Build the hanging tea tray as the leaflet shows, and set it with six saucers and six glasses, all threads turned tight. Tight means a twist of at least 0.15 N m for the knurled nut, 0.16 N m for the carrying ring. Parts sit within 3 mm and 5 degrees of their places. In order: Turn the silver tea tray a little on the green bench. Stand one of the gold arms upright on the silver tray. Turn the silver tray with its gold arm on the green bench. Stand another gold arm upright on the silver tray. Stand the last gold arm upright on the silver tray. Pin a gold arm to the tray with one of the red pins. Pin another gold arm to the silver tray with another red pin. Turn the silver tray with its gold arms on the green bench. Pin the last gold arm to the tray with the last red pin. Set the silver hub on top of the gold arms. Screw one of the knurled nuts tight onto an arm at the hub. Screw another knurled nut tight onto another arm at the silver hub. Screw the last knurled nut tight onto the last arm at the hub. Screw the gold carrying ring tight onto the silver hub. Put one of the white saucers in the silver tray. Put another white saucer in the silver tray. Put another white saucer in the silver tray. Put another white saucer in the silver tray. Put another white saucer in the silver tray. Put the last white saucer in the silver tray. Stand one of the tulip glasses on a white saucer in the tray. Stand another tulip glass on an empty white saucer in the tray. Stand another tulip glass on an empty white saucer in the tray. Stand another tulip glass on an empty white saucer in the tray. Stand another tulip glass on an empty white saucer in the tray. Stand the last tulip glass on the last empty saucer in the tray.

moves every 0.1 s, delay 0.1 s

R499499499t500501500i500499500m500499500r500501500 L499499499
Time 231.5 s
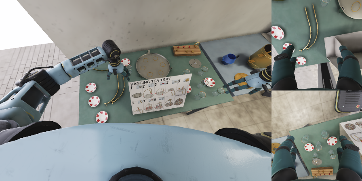C565 R648630307500600500400500503111t519434631i519566631m481566631r481434631e630550237 L474640335500600500600500497112t519566631i519434631m481434631r481566631e414582287 E502565

Rt500512500i500488500m500488500r500512500 L497496500501500500500
L494490502
Rt500511500i500489500m500489500r500511500 L488479506503501500500
Rt500510499i500490499m500490499r500510499 L482467511506501500500
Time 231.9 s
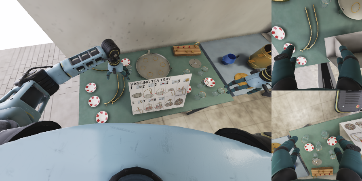C565 R648630307500600500400500503094t519445631i519556632m481556632r481444632e630550237 L473639335500600501600500497112t519566631i519434631m481434631r481566631e413582287 E502565

Rt500511500i500490500m500490500r500510500 L474454516508501501500
Rt500511500i500489500m500489500r500511500 L468443519511501501500
Rt500512500i500489500m500489500r500511500 L464437522512501501500
Rt500512500i500489500m500489500r500511500 L462434522513501501500
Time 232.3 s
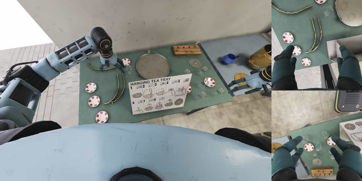C565 R648630307500600500400500503074t519456631i519546631m481546631r481454631e630550237 L467627340499600509600501496112t519566631i519434631m481434631r481566631e407576287 E502565

Rt500512500i500489500m500489500r500511500 L461433522514501501500
Rt500512500i500489500m500489500r500511500 L461433522515501501500
Rt500512500i500488500m500488500r500512500 L461433522515501501500
Rt500505500i500488500m500488500r500512500 L461433521516500500500
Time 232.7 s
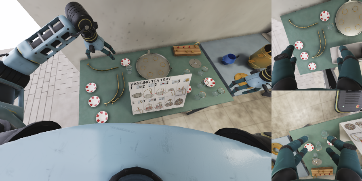C565 R649630307500600500400500503048t519470631i519534632m481534632r481466632e630550237 L455605348499597524600503495112t519566631i519434631m481434631r481566631e399567285 E502565

Rt500505500i500494500m500494500r500506500 L461432520516500500500
Ri500494500m500494500r500506500 L460432520517499499500
Rt500505499i500494498m500494498r500506498 L460432519517499499500
Rt500511497i500485495m500485495r500515495 L459433518517499498500
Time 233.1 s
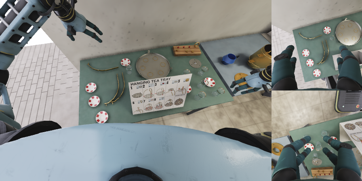C565 R649630307500600500400500503029t519478631i519524632m481524632r481476632e630550237 L441580357499590543600503495112t519566631i519434631m481434631r481566631e393559281 E502565

Rt500501500i500499500m500499500r500501500 L462436516517499498500
Rt500497501i500502501m500502501r500498501 L465442514516499497500
L471453510513499497500
L478465507510500498500
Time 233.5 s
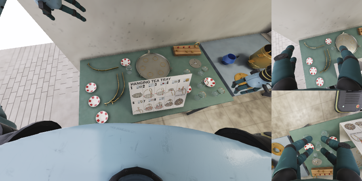C565 R649630307500600500400500503022t519480631i519519631m481519631r481481631e630550237 L429560362501581559600501496112t519566631i519434631m481434631r481566631e389553277 E502565

L486478504506500499500
L493488502
hold
hold
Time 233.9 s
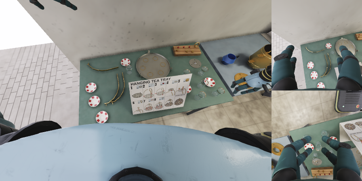C565 R649630307500600500400500503026t519479631i519521631m481521631r481479631e630550237 L425552364502577564600500496112t519566631i519434631m481434631r481566631e387551276 E502565

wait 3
R499499498 L499500498
R498498497 L498500497
hold
hold
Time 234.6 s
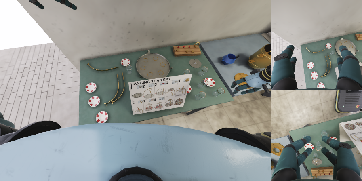C565 R649630307500600500400500503026t519479631i519521631m481521631r481479631e630550237 L425552364502577564600500497112t519566631i519434631m481434631r481566631e387551275 E502565

hold
hold
B501500501
B506502504
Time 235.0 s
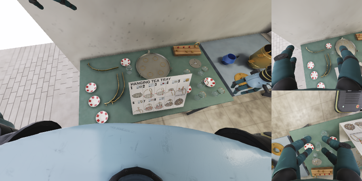C565 R648630306500600500400500503026t519479631i519521631m481521631r481479631e630549236 L425552364502577564600500497112t519566631i519434631m481434631r481566631e387551275 E502565

B515506510
B526511516
B535515522
B543518527
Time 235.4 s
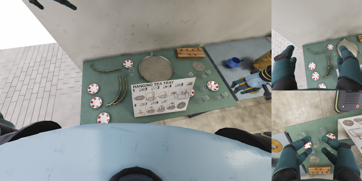C565 R648630308499600500400499503026t519479631i519521631m481521631r481479631e629550239 L424552365502576564600500497112t519566631i519434631m481434631r481566631e386551278 E502565

B549521532
B552523534
B553523534
L499498496 B551522533
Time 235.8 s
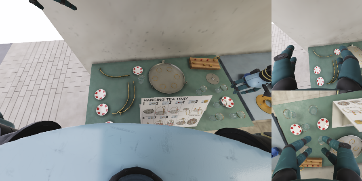C566 R648630307500600500400500503026t519479631i519521631m481521631r481479631e631549232 L424553364502577564600500497112t519566631i519434631m481434631r481566631e389551273 E502565

B548521532
B543519528
B536515523
B527511517
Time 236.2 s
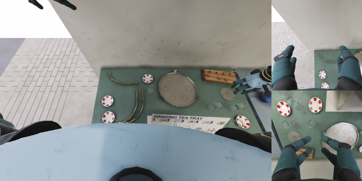C566 R648630306500600500400500503026t519479631i519521631m481521631r481479631e631549232 L425553363502577564600500496112t519566631i519434631m481434631r481566631e388551273 E502565

B517507511
hold
hold
hold
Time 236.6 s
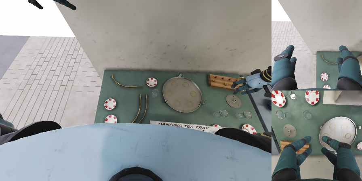C566 R649630305500600499400500503026t519479631i519521631m481521631r481479631e631548235 L425553363502577564600500496112t519566631i519434631m481434631r481566631e387551273 E502565

hold
hold
hold
hold
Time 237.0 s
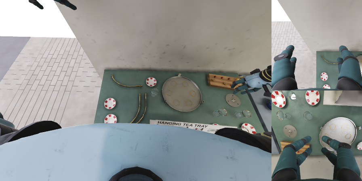C565 R648630307500600500400500503026t519479631i519521631m481521631r481479631e630549237 L425552364502577564600500497112t519566631i519434631m481434631r481566631e387551276 E502565

hold
hold
hold
hold
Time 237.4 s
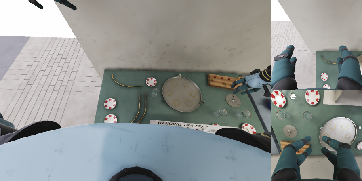C565 R648630306500600500400500503026t519479631i519521631m481521631r481479631e630549236 L425552364502577564600500497112t519566631i519434631m481434631r481566631e387551275 E502565

hold
E500497
E497481
E493459
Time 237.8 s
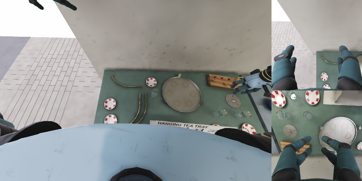C565 R648630306500600500400500503026t519479631i519521631m481521631r481479631e630549236 L425553364502577564600500497112t519566631i519434631m481434631r481566631e387551275 E502565

E491445
E492452
hold
hold
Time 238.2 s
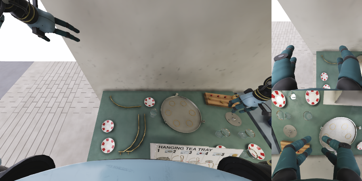C555 R646634308500600500400500500026t519479631i519521631m481521631r481479631e630553238 L420556358500577564600500500112t519566631i519434631m481434631r481566631e386555268 E500555

hold
hold
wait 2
R499500498
R496505498500497500500
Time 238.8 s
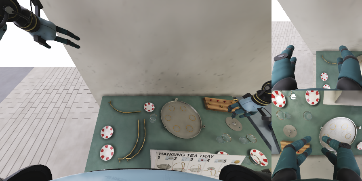C552 R645635309500600500400500499026t519479631i519521631m481521631r481479631e630554238 L419557357499577564600500501112t519566631i519434631m481434631r481566631e385556267 E500552

R491512496500494500500
R482524495500488500500
R473535493500483500500
R462546491500477500500
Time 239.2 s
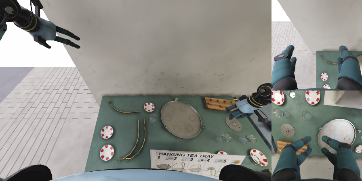C552 R642640308500600500400500491026t519479631i519521631m481521631r481479631e630555238 L419557357499577564600500501112t519566631i519434631m481434631r481566631e385556267 E500552

R455552490500473500500
R448555489501471500500
R444554488501470500500
R440551488501470500500
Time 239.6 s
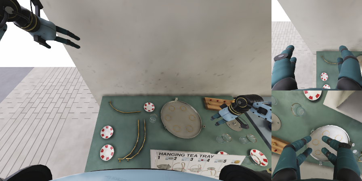C552 R628657305500600499407500462026t519479631i519521631m481521631r481479631e629561240 L419557357499577564600500501112t519566631i519434631m481434631r481566631e385556267 E500552

R438548488500470500500
R435545488500470500500
R433542487500470501500
R433538486501470501500
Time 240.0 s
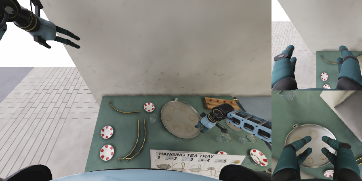C552 R608673302500600499425500433026t519479631i519521631m481521631r481479631e626572241 L419557357499577564600500501112t519566631i519434631m481434631r481566631e385556267 E500552

R434535486501472500500
R442533486501475500500
R451533488500480500500
R466531491500486500500
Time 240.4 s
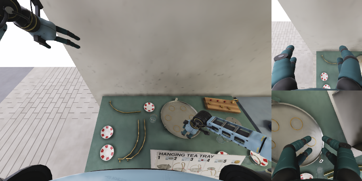C552 R588685297500600500449500414026t519479631i519521631m481521631r481479631e621584244 L419557357499577564600500501112t519566631i519434631m481434631r481566631e386556267 E500552

R479528494500492500500
R490521497501496500500
R496515498
R499509498
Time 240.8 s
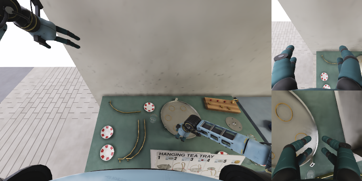C552 R580694296500600500458500409026t519479631i519521631m481521631r481479631e616592245 L419557357499577564600500501112t519566631i519434631m481434631r481566631e386556267 E500552

hold
R500501499
hold
hold
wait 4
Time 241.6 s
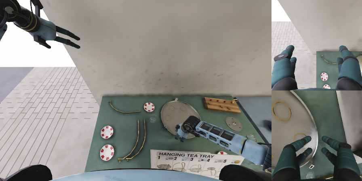C552 R580695295500600500458500409026t519479631i519521631m481521631r481479631e615594245 L419557357499577564600500501112t519566631i519434631m481434631r481566631e386556267 E500552

hold
hold
R501500500
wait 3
R500502499
R500505498
R500509498
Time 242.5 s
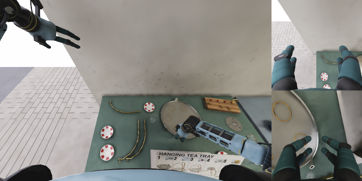C552 R581695296500600500458500409026t519479631i519521631m481521631r481479631e615594245 L419557357499577564600500501112t519566631i519434631m481434631r481566631e386556267 E500552

R500512498
R501515498
R500517498500499500500
R500516498
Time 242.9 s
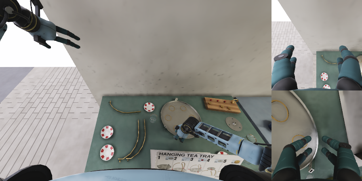C552 R581699295500600500458500409026t519479631i519521631m481521631r481479631e613596245 L419557357499577564600500501112t519566631i519434631m481434631r481566631e386556267 E500552

R500513498
R500509499
R500506499
hold
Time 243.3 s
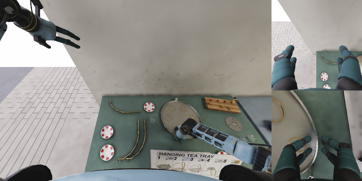C552 R580704295500600500459500409026t519479631i519521631m481521631r481479631e611598246 L419557357499577564600500501112t519566631i519434631m481434631r481566631e386556267 E500552

R500502499
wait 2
R500500499
hold
Rt500505500i500495500m500495500r500505500
hold
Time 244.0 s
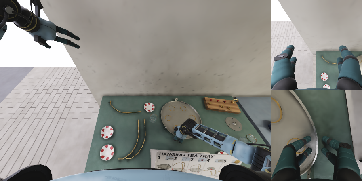C552 R581705295500600500459500409026t519479631i519521631m481521631r481479631e610599246 L419557357499577564600500501112t519566631i519434631m481434631r481566631e386556267 E500552

Rt500506500i500495500
Rt500506500i500495500m500495500r500505500
Rt500505500i500495500m500495500r500505500
Rt500506500i500495500m500495500r500505500
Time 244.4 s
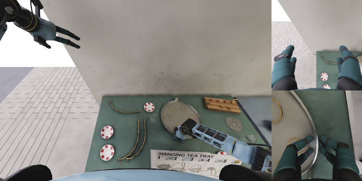C552 R581705295500600500459500409015t519485631i519516631m481516631r481484631e610599246 L419557357499577564600500501112t519566631i519434631m481434631r481566631e386556267 E500552

Rt500506500i500495500m500495500r500505500
Rt500506500i500495500m500495500r500505500
Rt500506500i500495500m500495500r500505500
Rt500501500i500495500m500495500r500505500
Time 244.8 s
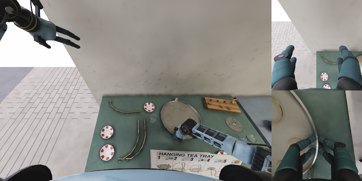C552 R581705295500600500459500409002t519491631i519510631m481510631r481490631e610599246 L419557357499577564600500501112t519566631i519434631m481434631r481566631e386556267 E500552

Rt500502500i500499500m500499500r500503500
Rt500511494i500484492m500484492r500514493
Rt500521488i500471482m500471482r500528482
Rt500527482i500463472m500463472r500536472
hold
